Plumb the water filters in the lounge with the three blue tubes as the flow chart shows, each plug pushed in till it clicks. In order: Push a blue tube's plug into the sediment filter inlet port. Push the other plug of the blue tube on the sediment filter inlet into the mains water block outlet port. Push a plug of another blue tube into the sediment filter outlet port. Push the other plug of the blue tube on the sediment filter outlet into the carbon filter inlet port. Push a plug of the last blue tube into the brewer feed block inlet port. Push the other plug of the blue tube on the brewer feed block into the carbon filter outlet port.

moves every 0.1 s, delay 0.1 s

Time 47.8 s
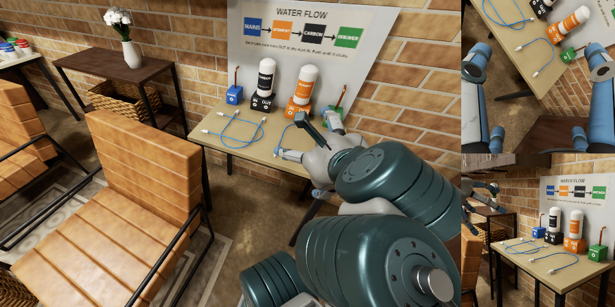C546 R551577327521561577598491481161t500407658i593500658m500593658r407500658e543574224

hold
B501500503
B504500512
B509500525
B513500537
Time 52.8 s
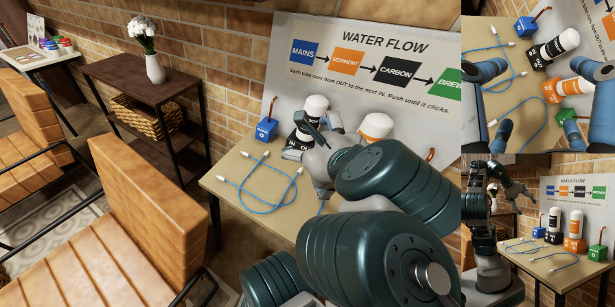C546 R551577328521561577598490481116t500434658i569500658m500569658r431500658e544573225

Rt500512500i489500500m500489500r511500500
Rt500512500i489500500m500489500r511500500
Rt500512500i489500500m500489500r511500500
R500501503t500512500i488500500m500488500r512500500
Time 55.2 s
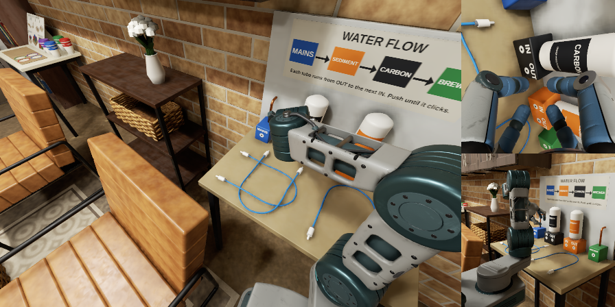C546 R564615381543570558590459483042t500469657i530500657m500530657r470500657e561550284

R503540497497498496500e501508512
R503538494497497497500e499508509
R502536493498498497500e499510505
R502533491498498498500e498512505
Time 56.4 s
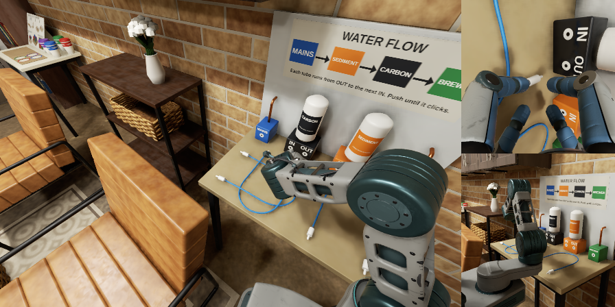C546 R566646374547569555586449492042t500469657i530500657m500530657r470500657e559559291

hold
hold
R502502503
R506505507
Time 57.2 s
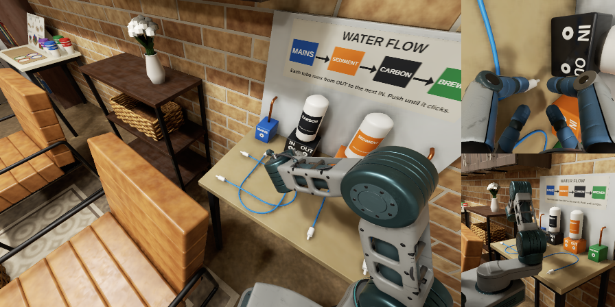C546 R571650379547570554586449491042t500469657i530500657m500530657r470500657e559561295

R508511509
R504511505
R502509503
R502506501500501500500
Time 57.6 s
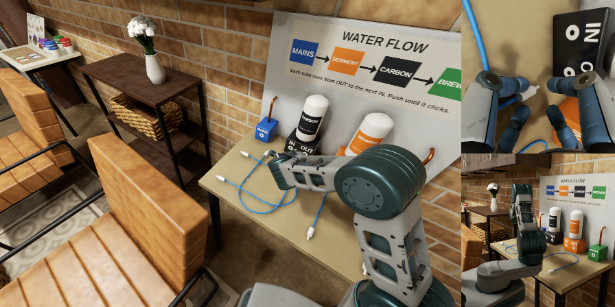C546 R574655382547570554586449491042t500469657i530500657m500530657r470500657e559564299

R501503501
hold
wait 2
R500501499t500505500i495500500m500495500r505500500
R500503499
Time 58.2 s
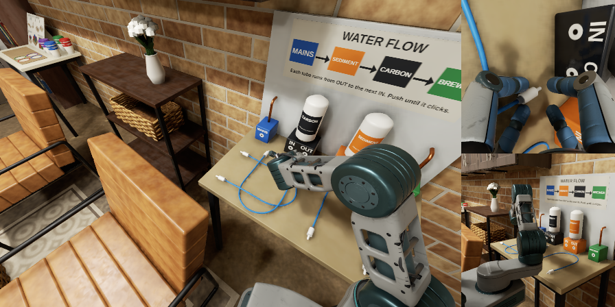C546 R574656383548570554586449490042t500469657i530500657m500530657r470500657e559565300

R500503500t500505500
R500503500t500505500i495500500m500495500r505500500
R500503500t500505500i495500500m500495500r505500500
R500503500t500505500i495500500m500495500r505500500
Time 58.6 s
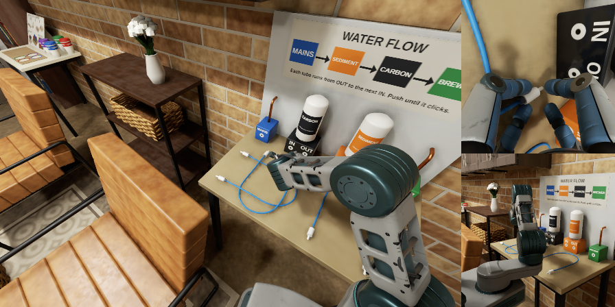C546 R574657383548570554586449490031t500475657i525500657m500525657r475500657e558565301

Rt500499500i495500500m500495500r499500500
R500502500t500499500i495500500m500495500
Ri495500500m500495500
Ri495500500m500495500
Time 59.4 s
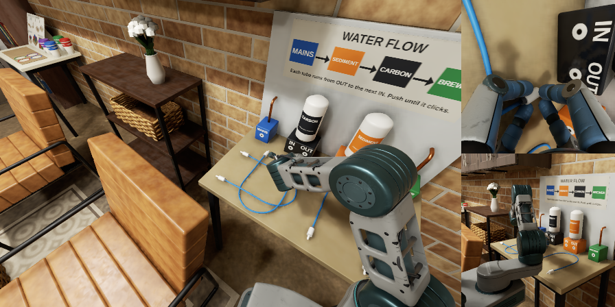C546 R574657383548569554586449490018t500477657i514500658m500514657r477500657e558565301

Ri495500500m500495500
Ri494500500m500494500
Rt500504498i492500496m500493496r505500498
Rt500512494i481500487m500481487r518500492
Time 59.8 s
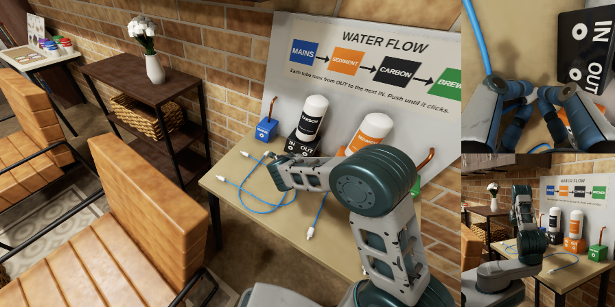C546 R574657383548569554586449490015t500477657i511500659m500511659r477500657e558565301

Rt500520490i470500478m500470478r528500484
Ri472500479m500472479
Rt500511495i481500488m500481488r518500491
R500498500t500508497i485500491m500485491r514500494
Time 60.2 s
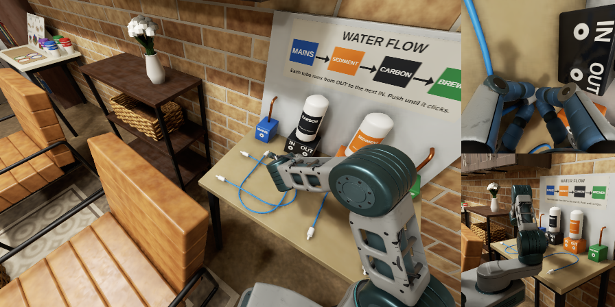C546 R574658383548570554586449490010t500480656i509500657m500509657r479500656e558565301

R500495500t500507497i486500492m500486492r512500494
R501490499r513500494
R503484497501499500500
R509479492
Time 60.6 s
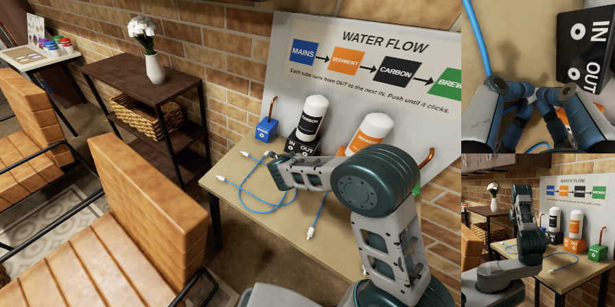C546 R574656382547570554586449490011t500480657i509500657m500509657r478500657e559565300

R517476485501498499500
R527479479501498499500
R536485475501497499500
R542493476501496499500
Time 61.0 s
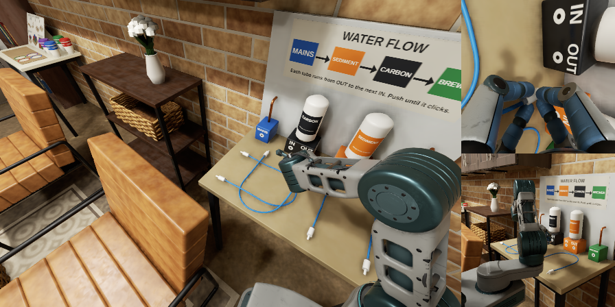C546 R580647377547568556585449492011t500480657i509500657m500509657r478500657e566559291

R544502479502496499500
R541508487502497499500
R533511496501498499500
R522510503
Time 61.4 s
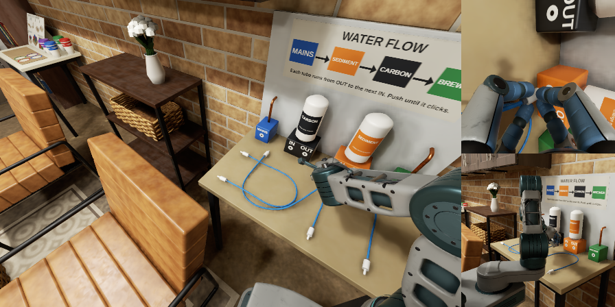C546 R598647369545566560585447495011t500480656i509500657m500509657r478500657e577555281

R512508506
R506504506
hold
hold
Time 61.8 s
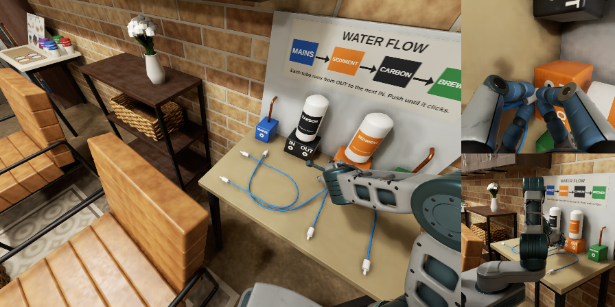C546 R604650370544566561585447496011t500480656i509500657m500509657r478500657e579557284

hold
hold
hold
hold
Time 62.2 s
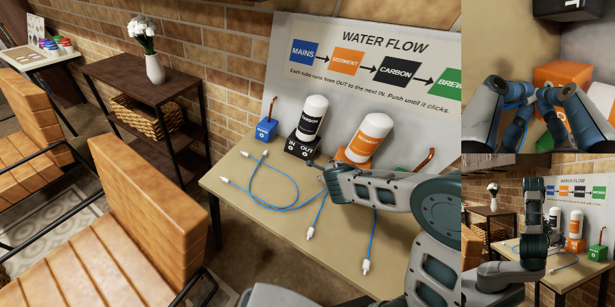C546 R604650371544566561585447496011t500480656i509500657m500509657r478500657e579557284

hold
R501500501499500501500t500509496i482500489m500482489r517501491
R502499502498501501500t500510495i481500488m500481488r518501490
R503499504498501501500r518501490
R503499505r518501491
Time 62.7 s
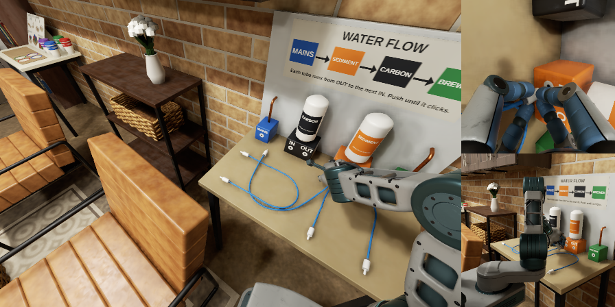C546 R605650371544567560585448496011t500480656i509500657m500509657r478500656e579557284

R504500505r518501491
R504500505
R503500505
R503500504
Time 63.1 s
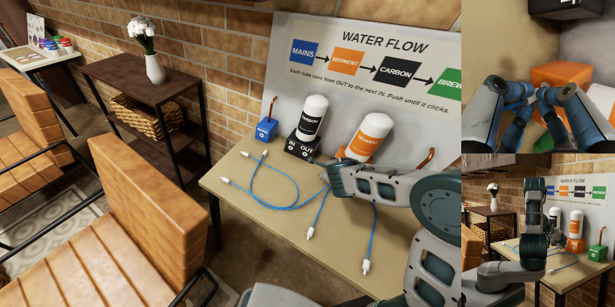C546 R606650373544568559585448496010t500480656i509500657m500509657r478500656e580557285

R503500504
R503500504
R503500504502500499500t500511495i479500487m500479487r520501490
R503501503505500497500t500514493i476500483m500475483r524501486
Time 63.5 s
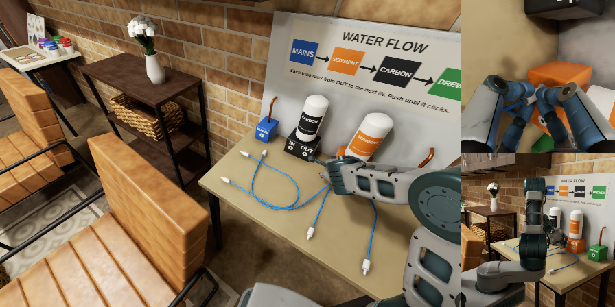C546 R607650375544568559585448496010t500480656i509500657m500509657r478500656e580557286

R502502502509500493500t500517491i472500479m500472479r528501483
R501503501512500491500t500519490i469500476m500469476r531501480
R501502500513500490500t500521488i466500472m500466472r534501477e484516514
R501501501512500491500t500523486i463500469m500463469r537501474
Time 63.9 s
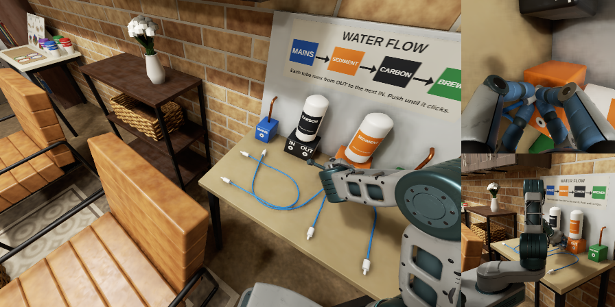C546 R608651375549558565581442490009t500480656i508500657m500509657r479500656e577560289

R503499503r537501474
R505497505502500499500r537501474
R506496507r537501474
R508496508
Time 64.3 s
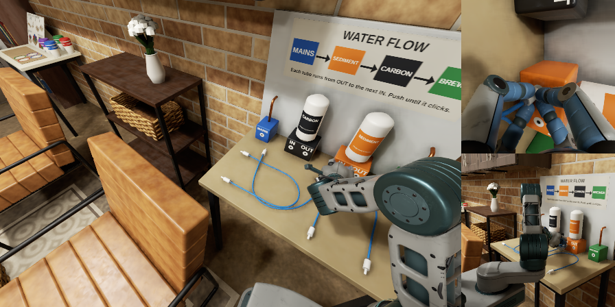C546 R608650375552548570577438485008t500481655i508500657m500508656r479500656e574563292

R508497508
R508497508t500523486r536500475
R507498508
R507497506
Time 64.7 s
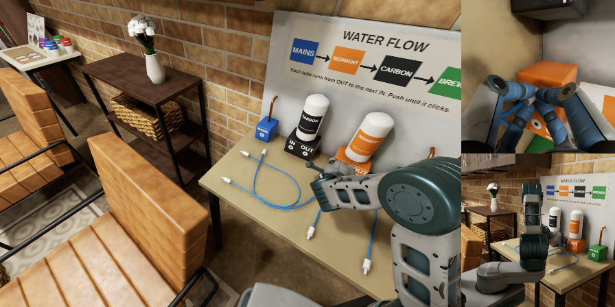C546 R609650376552549570578439486008t500481655i508500657m500508656r479500656e575562292

R507498506
hold
hold
R504498503
R501498500
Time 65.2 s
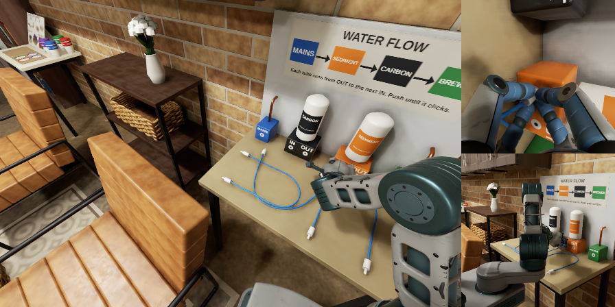C546 R609649377552549570578439486008t500481655i508500657m500508656r479500656e575562292

R499498498
R498498497
hold
hold
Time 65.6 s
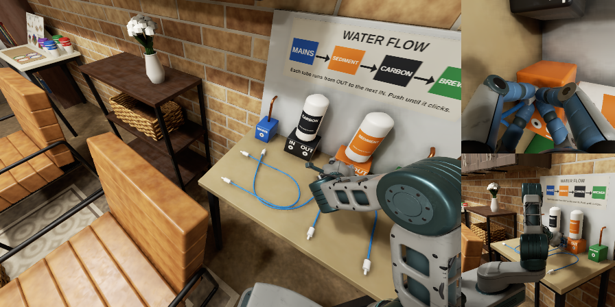C546 R608649376552548571577438485008t500481655i508500657m500508656r479500656e574562292

R499498498t500518490i471500478m500471478r529500482
R500498499t500506497i489500494m500489494r510500495
R500498500t500499500i501500500m500501500r499500500
Rt500497500i503500500m500503500r497500500
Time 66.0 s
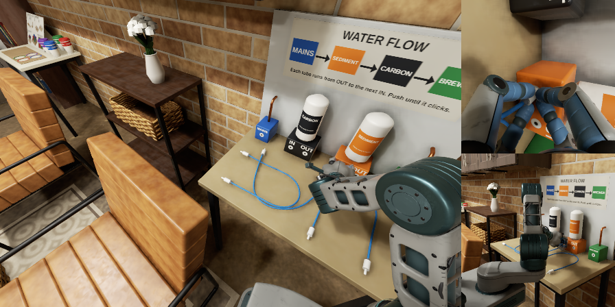C546 R608649376552548571577438485010t500480655i509500657m500509657r478500656e574563292

R499499499t500496500i504500500m500504500r496500500
R498499497t500488501i518500500m500518500r489500500
R496498493t500485501i518500500r487500500
R494496490t500491501m500515500r491500501
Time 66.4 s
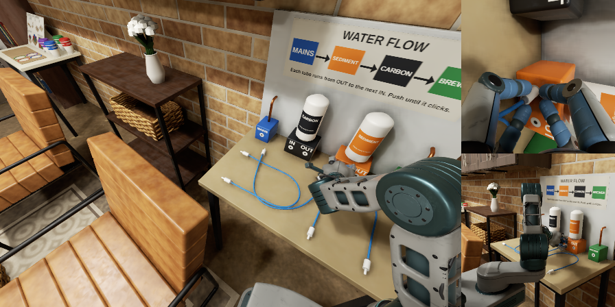C546 R608649375552547571577438485029t500472656i519500658m500519658r470500657e574562292

R492493488t500501501r500500501
R490488488498500501500r505500501
R489481486497499502500
R487475486496498503500
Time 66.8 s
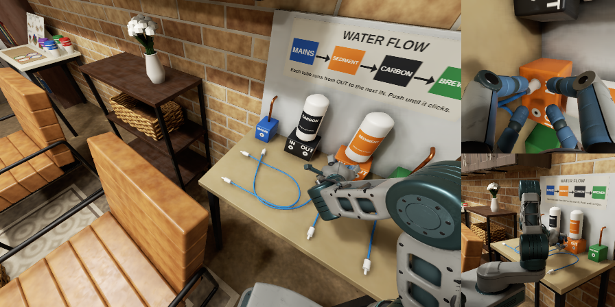C546 R604645370552549570578439486042t500469657i530500657m500530657r467500658e573560287

R481476492495498503500
R473480501495497503500
R462488513495496503500
R456494521496496503500
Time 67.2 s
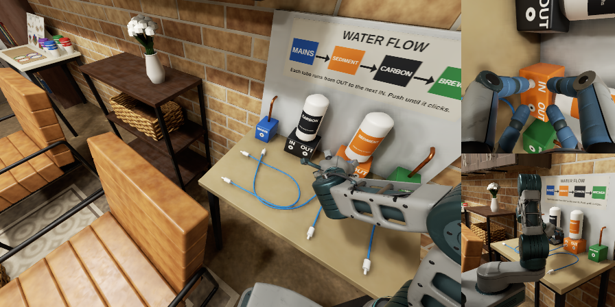C546 R595636368547555569581441493042t500470658i530500657m500530657r469500658e576554276

R453498526496496502500
R452500527496496502500
R452501527496496502500
R452503527497496502500
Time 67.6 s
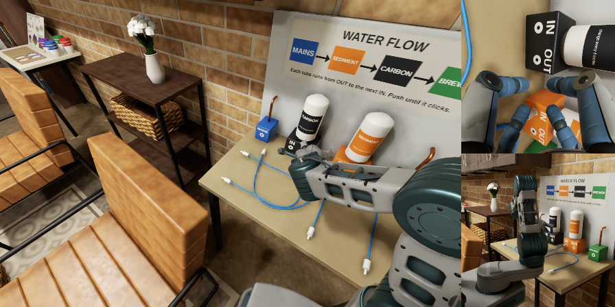C546 R575635379541561568583444501042t500470658i530500657m500530657r469500658e570555283

R452504526497496502500
R452505526496496503500
R453506526496496503500
R454508526497495502500
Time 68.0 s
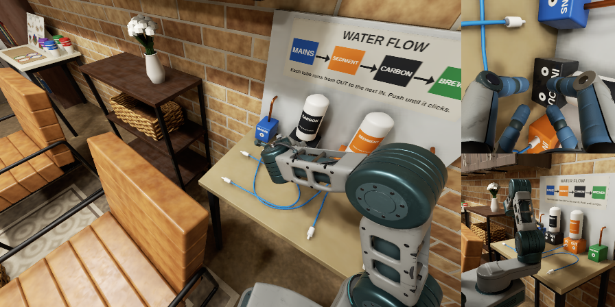C546 R555637390535566566584447508042t500470658i530500657m500530657r469500658e559558294

R459512523498496501500
R465516519498496501500
R474520514
R483522509500498501500e488516512
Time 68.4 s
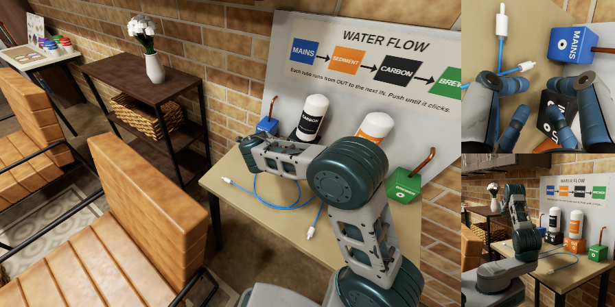C546 R539643399531569565585449515042t500470658i530500657m500530657r469500658e548564303

R490519505500498501500
R496513502
R497506501
hold
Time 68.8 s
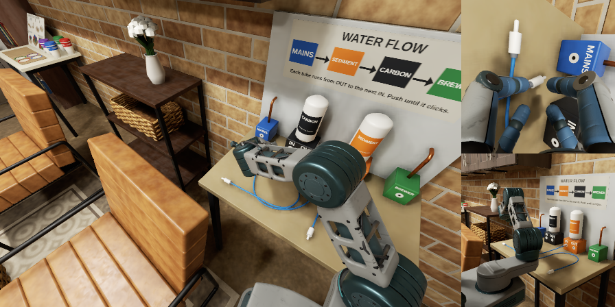C546 R535651401529570566585449517042t500470658i530500657m500530657r469500658e544569307

hold
hold
hold
R502500505
R505501511500499500500
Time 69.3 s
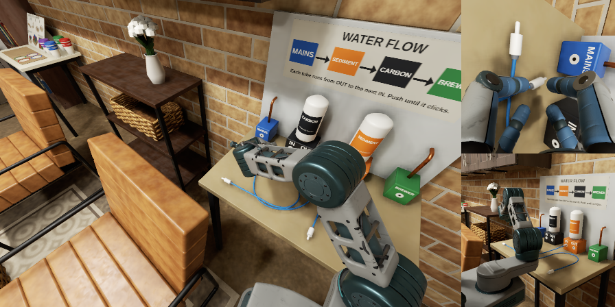C546 R535651401529570566585449517042t500470658i530500657m500530657r469500658e544570307

R507503516
R509505518500498500500
R506508514
R504510509
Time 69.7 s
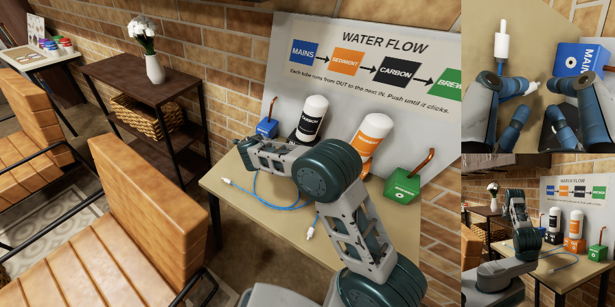C546 R538653408527570566584449518042t500470658i530500657m500530657r469500658e545571311

R502509505
R501507503
hold
hold
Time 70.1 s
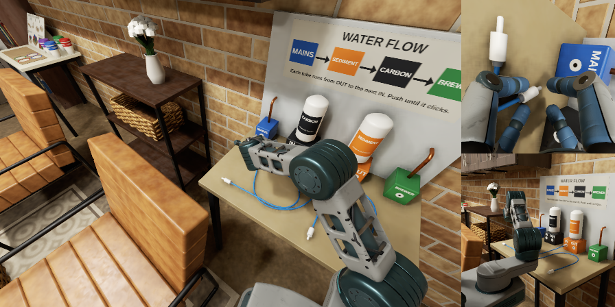C546 R538656410527570566584449519042t500470658i530500657m500530657r469500658e545574313

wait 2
R500501500t500505500i495500500m500495500r506500500
R500503500
R500503500t500505500i495500500m500495500
R500503500t500505500i495500500m500495500r506500500
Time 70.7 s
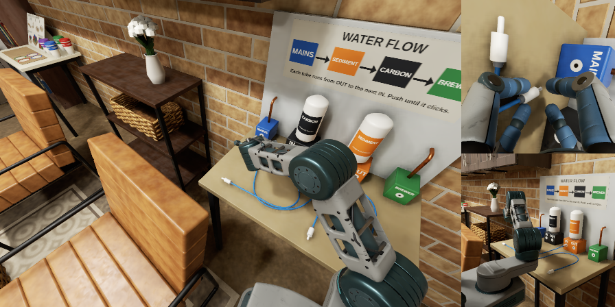C546 R538657410527570566584449519035t500473658i527500657m500527658r473500658e545574314

R500503500t500505500i495500500m500495500r506500500
R501503500t500505500i495500500m500495500r506500500
Rt500499500i495500500m500495500r500500499
R501502500i495500500m500495500r499500499
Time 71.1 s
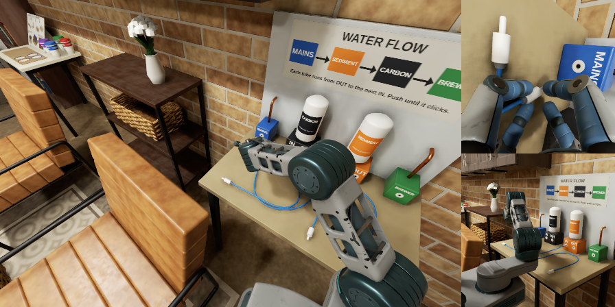C546 R538658410527570566584449518026t500477658i522500657m500522658r478500658e545574314

Rt500499499i495500500m500495500
Ri495500500m500495500
R500502499i495500500m500495500
Ri495500500m500495500
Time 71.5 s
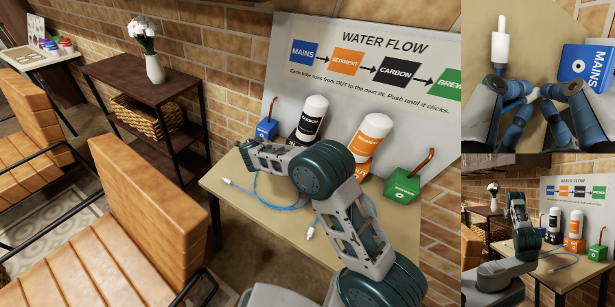C546 R538658410527570567584449518021t500477657i516500658m500516658r477500657e545575314

Ri495500500m500495500
Ri495500500m500495500
Ri494500500m500494500
Ri496500499m500495499
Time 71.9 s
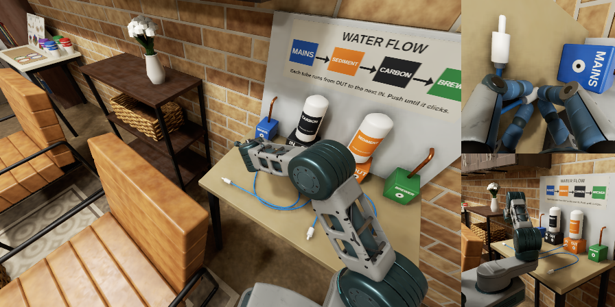C546 R538658410527569567584449518016t500477657i512500658m500512658r477500657e545575314

Rt500507497i487500492m500487492r512500495
Rt500515493i476500483m500476483r523500488
Rt500521489i468500475m500468475r531500481
Rt500517491i472500480m500472480r526500484
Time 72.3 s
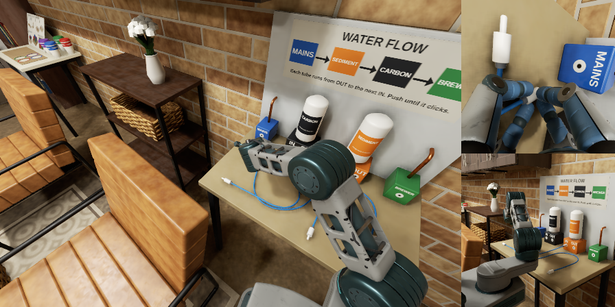C546 R538658410527570566584449519012t500478656i509500657m500509658r479500657e545575314

Rt500512494i479500485m500479485r520500489
Ri479500486m500479486
hold
R500498500t500510496i482500489m500482489r517500492
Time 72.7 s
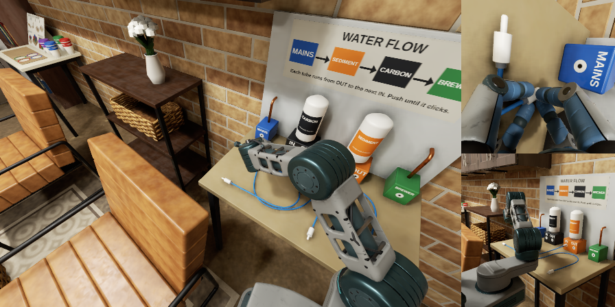C546 R538658410527570566584449519011t500479656i509500657m500509657r480500656e545575314

R500495500t500507497i486500492m500486492r512500494
R499491502501501500500
R496487505501503499500
R490486512501507499500
